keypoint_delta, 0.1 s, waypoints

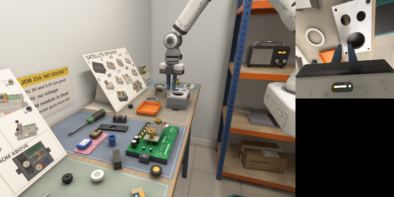R 114 261 835, 0 100 0, 89 0 -45, 16. Base. Camera 357, 0 35 94, 100 1 0

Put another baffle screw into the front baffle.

R519500552498501477505501522 B500500500
